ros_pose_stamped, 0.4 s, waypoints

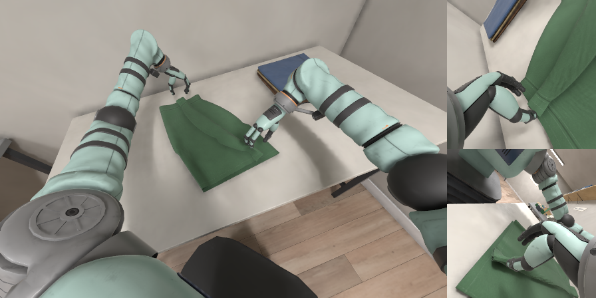R 475 113 74, -20 16 -97, -79 56 26, 42, tips 13 12 105, 18 67 105, 3 67 105. L 611 524 74, -16 21 -96, -80 54 25, 44, tips 13 -11 104, 18 -68 106, 3 -68 105. Base. Head 28 42. Camera 198 42 448, 46 35 -82, 45 -88 -12
right_pose: {position: {x: 0.4751, y: 0.1125, z: 0.0741}, orientation: {x: 0.454, y: -0.881, z: -0.119, w: 0.053}}
right_gripper: {position: 0.0424}
right_thumb: {thumb_x: 0.0125, thumb_y: 0.0119, thumb_z: 0.1048}
right_index: {index_x: 0.0179, index_y: 0.0668, index_z: 0.1053}
right_middle: {middle_x: 0.0033, middle_y: 0.0669, middle_z: 0.1053}
left_pose: {position: {x: 0.6110, y: 0.5244, z: 0.0737}, orientation: {x: 0.459, y: -0.878, z: -0.133, w: 0.021}}
left_gripper: {position: 0.0442}
left_thumb: {thumb_x: 0.0128, thumb_y: -0.0109, thumb_z: 0.1045}
left_index: {index_x: 0.0181, index_y: -0.0675, index_z: 0.1056}
left_middle: {middle_x: 0.0032, middle_y: -0.0678, middle_z: 0.1053}
base: {forward: 0.0000, left: 0.0000, turn_left: 0.000}
head: {pan: 0.489, tilt: 0.733}

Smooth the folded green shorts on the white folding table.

right_pose: {position: {x: 0.4751, y: 0.1124, z: 0.0995}, orientation: {x: 0.454, y: -0.881, z: -0.120, w: 0.054}}
right_gripper: {position: 0.0561}
right_thumb: {thumb_x: 0.0125, thumb_y: 0.0049, thumb_z: 0.1048}
right_index: {index_x: 0.0179, index_y: 0.0738, index_z: 0.1053}
right_middle: {middle_x: 0.0033, middle_y: 0.0739, middle_z: 0.1053}
left_pose: {position: {x: 0.6115, y: 0.5246, z: 0.0985}, orientation: {x: 0.459, y: -0.878, z: -0.133, w: 0.021}}
left_gripper: {position: 0.0567}
left_thumb: {thumb_x: 0.0128, thumb_y: -0.0049, thumb_z: 0.1045}
left_index: {index_x: 0.0181, index_y: -0.0745, index_z: 0.1056}
left_middle: {middle_x: 0.0032, middle_y: -0.0748, middle_z: 0.1053}
base: {forward: 0.0002, left: -0.0002, turn_left: 0.000}
head: {pan: 0.488, tilt: 0.734}
